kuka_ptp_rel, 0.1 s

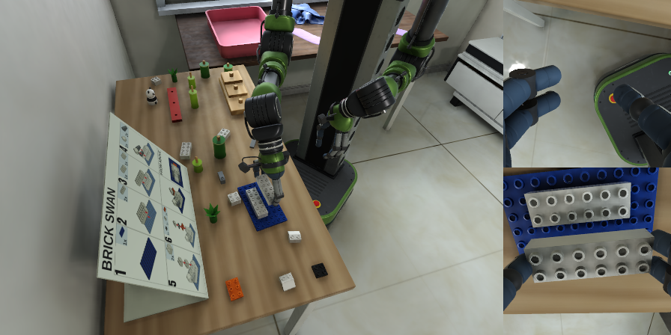R joints -28 24 76 20 -66 147, 581 88 823, -1 -2 -100, -51 -86 3, 89, tips 0 -51 145, 12 55 147, -12 55 147. L joints 0 -21 126 40 -109 65, 348 144 830, 27 -8 -96, -52 -85 -8, 42, tips 0 30 146, 12 -29 147, -12 -29 147. Torso joints 616. Base. Camera 994 326 1464, -53 -38 -76, -61 80 2

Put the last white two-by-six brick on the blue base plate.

R: PTP_REL {A1 0.00, A2 0.07, A3 -0.37, A4 0.12, A5 0.19, A6 -0.04}
R: GRIP(74.5)
L: GRIP(42.4)
